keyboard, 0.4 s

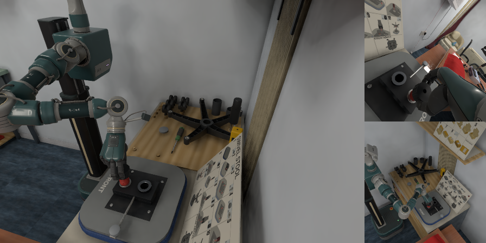R -200 549 485, 1 100 0, 0 0 -100, 45, tips 14 16 124, 24 76 125, 5 76 126, -10 42 56, -22 42 51. Base. Camera 1429, 1 57 82, 100 -2 0

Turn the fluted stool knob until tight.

> d1 w1 e11 x15
